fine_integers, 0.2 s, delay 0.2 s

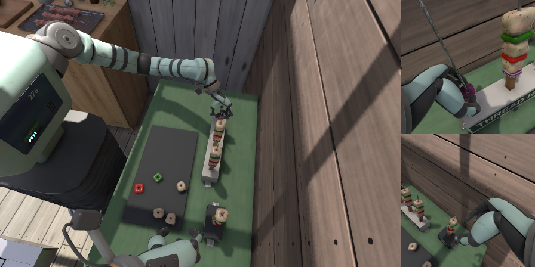R 545 -211 373, -8 41 -91, 98 18 0, 19, tips 13 17 104, 13 62 105, 5 36 62. L 603 231 110, 0 -46 -89, -100 2 -1, 12, tips 15 -22 90, 15 -55 91, 5 -38 53. Base. Camera 566 -229 751, -4 51 -86, 98 17 6
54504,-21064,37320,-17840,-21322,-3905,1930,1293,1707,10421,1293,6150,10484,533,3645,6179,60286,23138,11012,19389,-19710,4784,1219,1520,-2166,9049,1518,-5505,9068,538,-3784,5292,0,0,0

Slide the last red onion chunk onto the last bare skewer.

54538,-21049,37317,-17843,-21324,-3889,1950,1302,1688,10422,1295,6115,10481,533,3642,6115,60229,23145,10693,19400,-19674,4751,1,1488,-3067,8636,1645,-4487,8736,540,-3783,5291,2,-11,-1
